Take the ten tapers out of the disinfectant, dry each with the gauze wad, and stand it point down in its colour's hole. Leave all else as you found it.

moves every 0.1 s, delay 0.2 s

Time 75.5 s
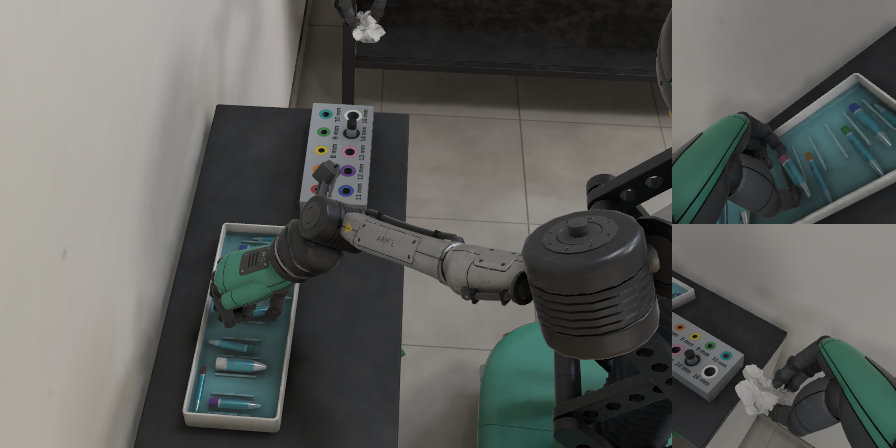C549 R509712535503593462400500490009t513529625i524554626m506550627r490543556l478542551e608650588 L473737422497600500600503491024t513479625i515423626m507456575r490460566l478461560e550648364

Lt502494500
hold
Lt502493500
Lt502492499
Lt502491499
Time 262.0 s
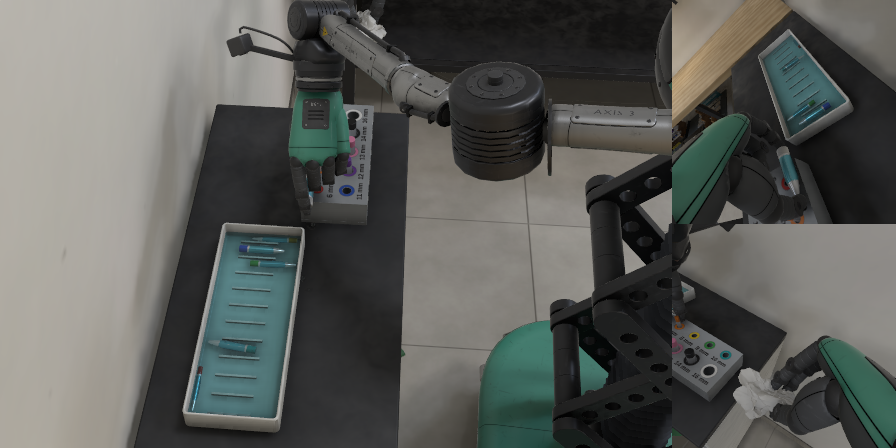C549 R509711535503593463401499489008t512529625i525553626m507551627r490543556l478542551e607647588 L490727467500600501504499600039t515489624i515416625m507455563r489458556l478459551e540661425

Lt500505500i500495500m500501502r500501501l500501501
Lt500504500i500496500m500501505r500501504l501502503
Lm500500506l501502505
Lm500500506r500501507
Lm500500506
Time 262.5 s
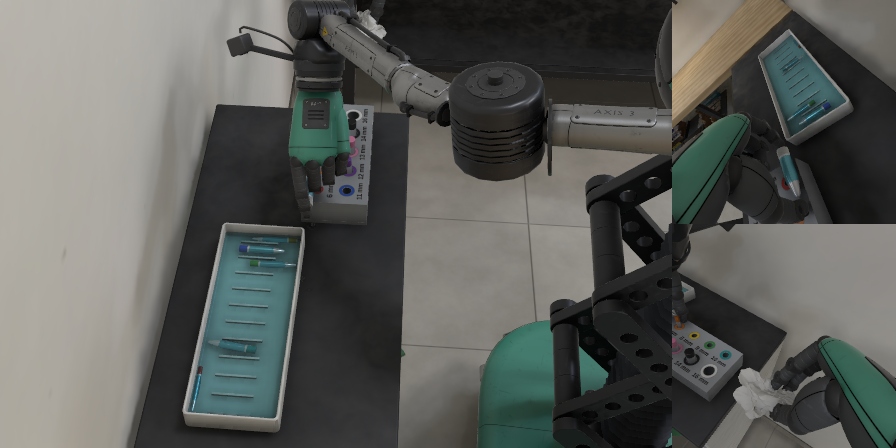C549 R509711535503593463401499489008t512529625i525553626m507551627r490543556l478542551e607647588 L490727467500600501504499600045t515494624i515412625m507456566r490459559l478460553e540661425

L501498500m500501505r500501504l500500502
L501496500r500500502
L500492500l500500502
R500500499 L500487500r500500501
R498500492501500500500 L500480499500502501500l501500502
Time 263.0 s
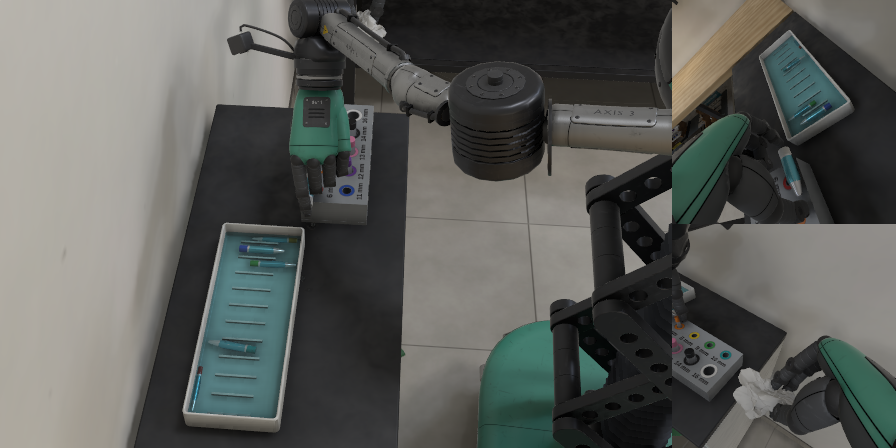C549 R509711535503593463401499489008t512529625i525553626m507551627r490543556l478542551e607647588 L490726467500600501504499600046t515495624i515412625m507456574r490460565l478461557e540660425

R496500484503500500500 L501477496500505502500
R492499472505501500500 L502481490501513507500
R490499462507501500500 L504489483502521512500
R488499454508502501500 L506494476504528516500e496486436
R487499450509502501500 L508496473506532517500e502484430
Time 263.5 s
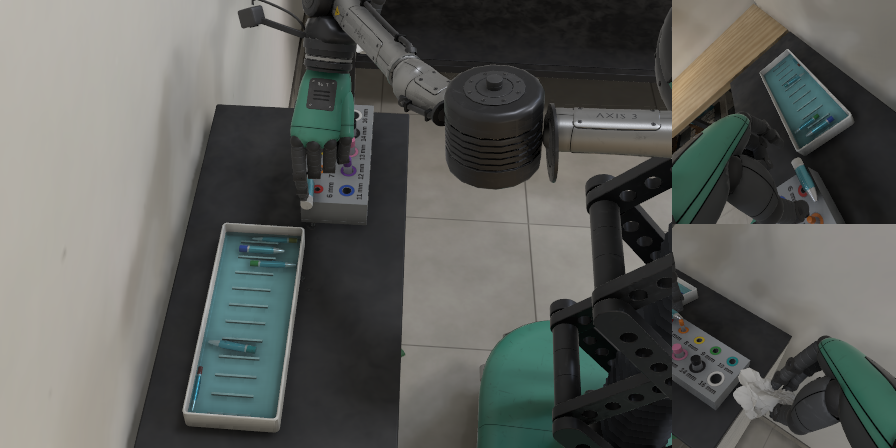C549 R506712528503595468400500490008t512529625i525553626m507551627r490543556l478542551e603646587 L491717465493600502517499598046t515495624i515412625m507457574r490460566l479461559e538656418

R486500448509502501500e454492476 L508496472508535517500e511486425
R486501447510502501500e452492470 L508498472511536516500e522491420
R486501447510502501500e453494464 L507500471513536515500e534497417
R486503447509502500500e454497459 L507503470515536513500e546501419
R487505450509502500500 L507507471517535511500e555506427
